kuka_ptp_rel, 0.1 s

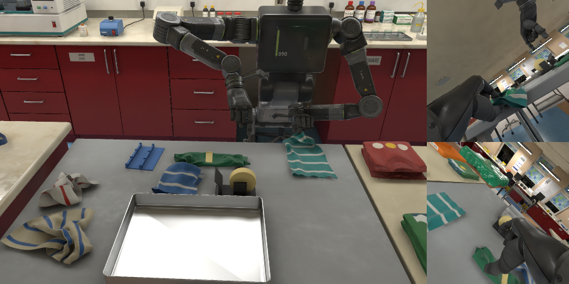R joints 112 60 -125 126 36 -46 77, 473 -206 927, 19 5 -98, 95 25 20, 54, tips 15 -1 124, 15 94 126, 6 44 74, -10 40 66, -22 39 60. L joints 33 22 -108 109 -75 -105 97, 330 20 814, 88 0 -47, -47 0 -88, 0, tips 15 -39 123, 16 -54 125, 7 -45 63, -10 -42 56, -22 -42 51. Torso joints 276. Base. Camera 1579 -262 1520, -86 -4 -51, -5 100 0

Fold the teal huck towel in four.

L: PTP_REL {A1 -0.04, A2 -0.11, A3 0.17, A4 -0.19, A5 0.09, A6 -0.07, A7 -0.02}
